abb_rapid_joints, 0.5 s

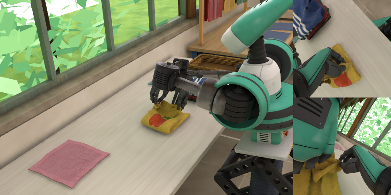R joints 48 43 -44 81 124 -53 -65, 561 -101 92, 6 60 -79, 37 73 58, 0, tips 18 46 121, 22 59 126, 4 52 123, -12 51 122, -27 53 109. L joints 106 -3 -106 77 99 -76 -14, 431 -92 94, 6 61 -79, 0 79 61, 0, tips 16 -42 123, 22 -57 126, 4 -56 125, -13 -51 121, -27 -52 110. Torso joints 237. Base. Camera -250 1167 880, 51 -74 -45, -84 -54 -7
T_ROB_R: MoveAbsJ [48.0,43.1,-43.8,81.0,123.6,-52.7,-64.7], vmax, fine, tool0;
T_ROB_R: g_MoveTo 0.0;
T_ROB_R: Set_thumb [17.6,46.5,121.2];
T_ROB_R: Set_index [22.0,59.3,126.0];
T_ROB_R: Set_middle [3.9,51.7,123.0];
T_ROB_R: Set_ring [-12.4,51.2,121.9];
T_ROB_R: Set_little [-27.3,52.9,109.5];
T_ROB_L: MoveAbsJ [105.6,-2.7,-105.9,77.5,98.7,-75.9,-13.9], vmax, fine, tool0;
T_ROB_L: g_MoveTo 0.0;
T_ROB_L: Set_thumb [16.0,-42.0,122.5];
T_ROB_L: Set_index [21.9,-57.0,126.0];
T_ROB_L: Set_middle [4.1,-56.1,125.0];
T_ROB_L: Set_ring [-13.0,-50.8,121.3];
T_ROB_L: Set_little [-27.4,-52.1,109.5];
Set_torso [236.5];
Set_base [0.0,0.0,0.0];

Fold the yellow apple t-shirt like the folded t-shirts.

T_ROB_R: MoveAbsJ [43.5,41.0,-39.2,71.1,130.2,-61.1,-79.0], vmax, fine, tool0;
T_ROB_R: Set_thumb [18.6,66.5,111.2];
T_ROB_R: Set_index [20.1,40.7,118.8];
T_ROB_R: Set_middle [4.1,49.1,121.3];
T_ROB_R: Set_ring [-12.4,51.6,121.9];
T_ROB_R: Set_little [-27.3,52.8,109.5];
T_ROB_L: MoveAbsJ [95.0,-13.2,-102.4,63.6,88.7,-81.3,-15.1], vmax, fine, tool0;
T_ROB_L: Set_thumb [18.6,-65.0,111.5];
T_ROB_L: Set_index [19.9,-39.1,118.4];
T_ROB_L: Set_middle [4.7,-49.9,121.9];
T_ROB_L: Set_ring [-12.9,-51.1,122.0];
T_ROB_L: Set_little [-27.3,-52.5,109.5];
